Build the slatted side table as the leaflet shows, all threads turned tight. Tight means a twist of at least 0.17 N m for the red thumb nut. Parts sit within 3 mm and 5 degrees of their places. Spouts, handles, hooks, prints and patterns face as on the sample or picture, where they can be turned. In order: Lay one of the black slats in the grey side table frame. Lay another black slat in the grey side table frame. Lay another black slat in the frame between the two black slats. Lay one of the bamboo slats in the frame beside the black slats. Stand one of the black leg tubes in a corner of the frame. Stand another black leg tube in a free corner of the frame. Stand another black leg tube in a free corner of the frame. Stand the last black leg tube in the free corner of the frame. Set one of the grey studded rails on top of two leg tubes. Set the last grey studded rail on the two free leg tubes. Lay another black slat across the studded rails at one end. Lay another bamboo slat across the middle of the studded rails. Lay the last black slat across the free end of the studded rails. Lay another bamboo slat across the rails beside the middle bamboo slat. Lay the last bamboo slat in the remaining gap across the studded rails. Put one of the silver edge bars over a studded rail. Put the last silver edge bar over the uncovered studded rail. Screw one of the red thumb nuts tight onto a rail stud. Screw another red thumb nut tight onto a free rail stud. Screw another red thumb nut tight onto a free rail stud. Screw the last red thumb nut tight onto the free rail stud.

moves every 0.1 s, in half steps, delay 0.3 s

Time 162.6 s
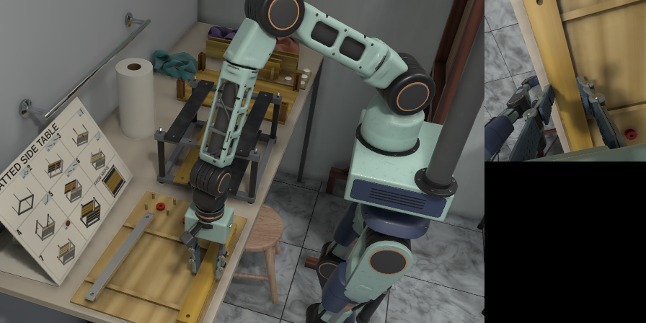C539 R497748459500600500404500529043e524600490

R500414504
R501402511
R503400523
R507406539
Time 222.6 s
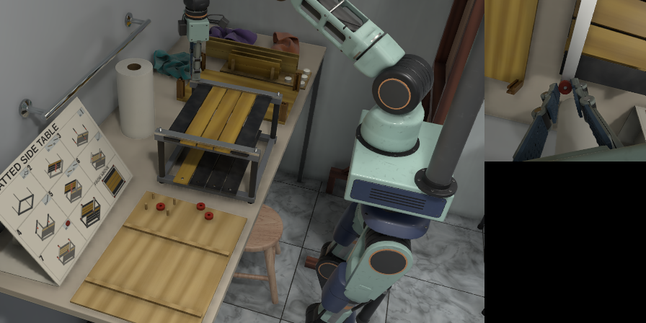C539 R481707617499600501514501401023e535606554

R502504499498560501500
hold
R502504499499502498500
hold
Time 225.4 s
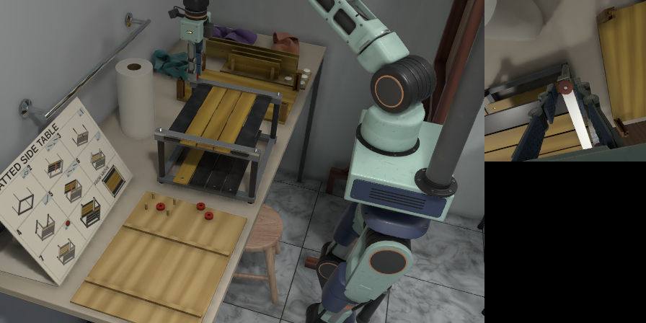C539 R481708617500600501522500597031e545606565

R500500500500396500500e518510520
R500500500500396500500
R500500500500396500500
R500500500501396502500
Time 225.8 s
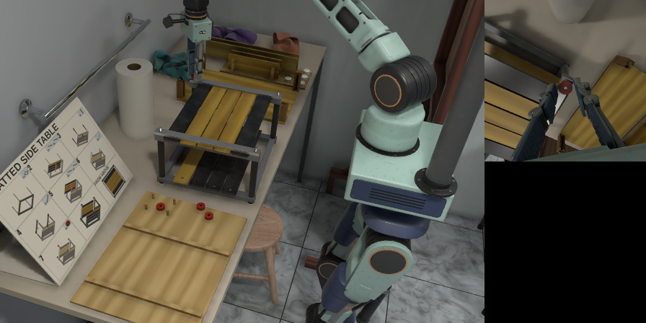C539 R481708617500600500445500584031e548607569

R500500500501396502500
R500500500502396499500
R500500500502396499500
R500500500500396500500
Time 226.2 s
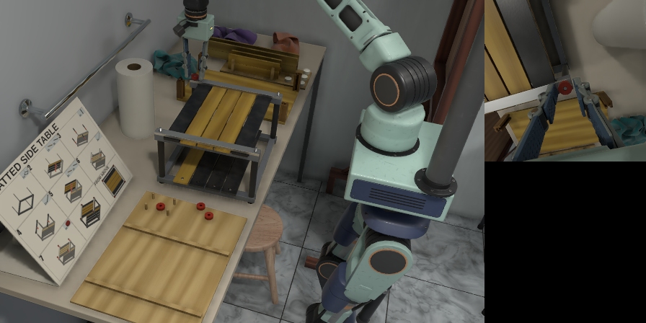C539 R481708617500600500402499519031e552609572

R500500500500402500500
R498500501500440500500
R500500500500480500500
hold
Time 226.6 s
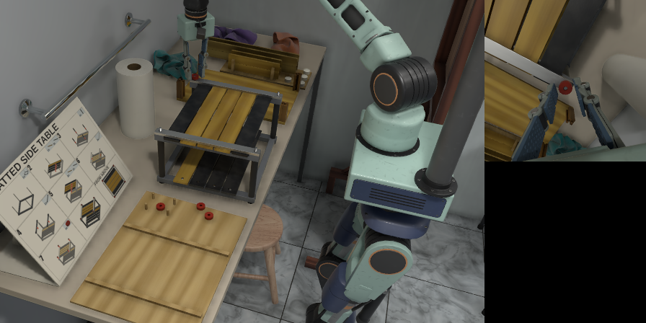C539 R481708617500600501417500444031e554611575

hold
R500500500500514500488
R500500500500532500500
R499500498500562500500
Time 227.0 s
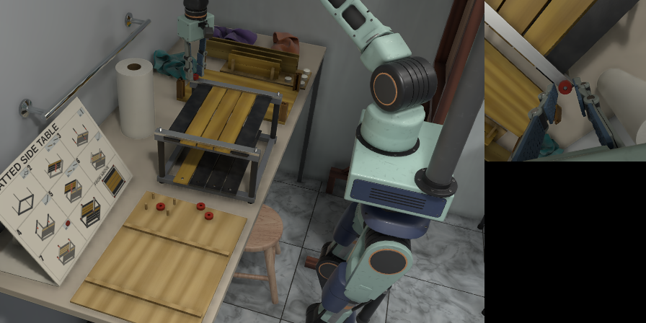C539 R481708617500600501429500430031e555612576

R499500498500590500500e494494492
R499500498498602501500
R500500500498604501494
R499500498500604500500
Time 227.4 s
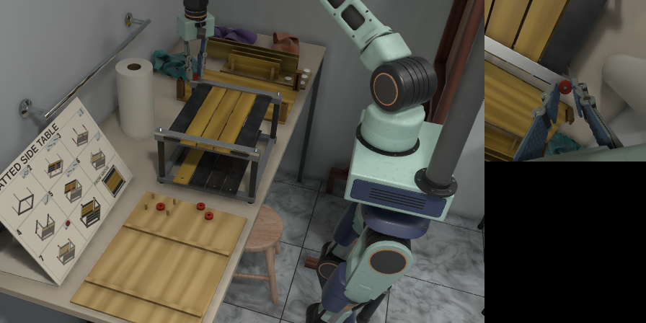C539 R481708618500600501409500459023e554611575

R499502498500606500500
R499502498500604500500
R499502498500604500500
R500502500498604501500
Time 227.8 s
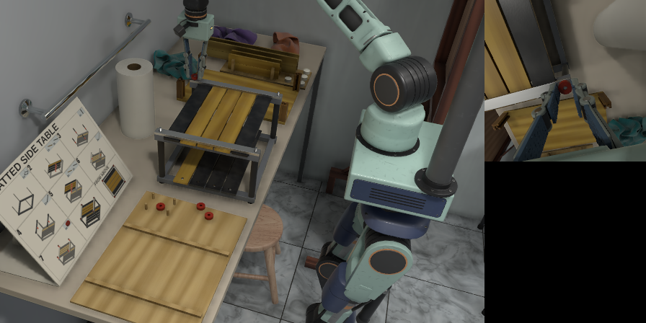C539 R481708618500600501407500537023e552609572

R499502498498604501500
R499502498500604500500
R499502498500604500500
R499502498500606500500
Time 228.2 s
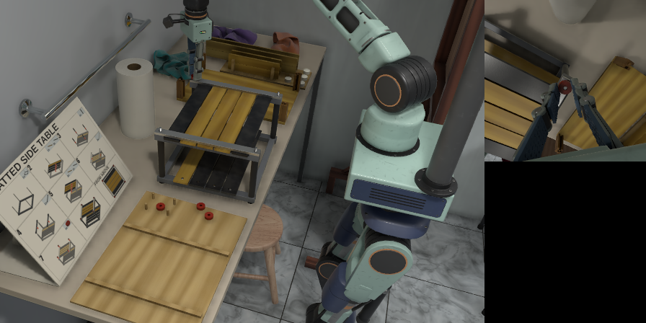C539 R481708618500600500461499592023e549607569

R500502500499604498500
R500502500499602498500
R502502499498604501500e491498491
R502502499498604501500
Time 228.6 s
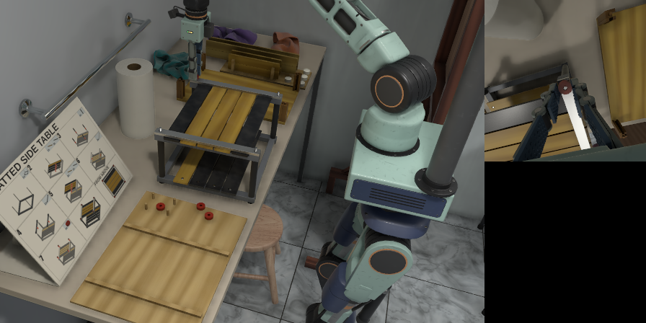C539 R481708618500600501539499592023e545606565

R502502499498604501500
R502504499498604501500
R502504499498604501500
R502504499498604501500
